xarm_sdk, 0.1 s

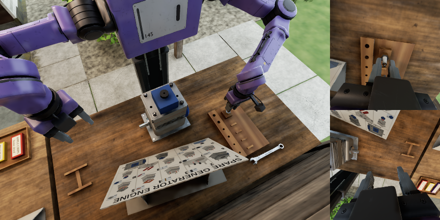R 389 -383 1126, 0 0 -100, 42 -91 0, 60. L 447 179 885, 0 0 -100, 3 100 0, 20. Base. Camera 643 -215 1539, -43 16 -89, 42 91 -4
right.set_servo_cartesian([388.7, -383.1, 1126.1, 180.0, 0.1, 24.7])
right.set_gripper_position(545)
left.set_servo_cartesian([447.3, 178.7, 885.1, 180.0, 0.2, 178.1])
left.set_gripper_position(179)
base.move(0.0, 0.0, 0.0)

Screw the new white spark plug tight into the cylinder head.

right.set_servo_cartesian([388.6, -383.0, 1126.2, 180.0, 0.0, 24.7])
left.set_servo_cartesian([447.1, 178.3, 884.9, 180.0, 0.1, 178.1])
left.set_gripper_position(141)
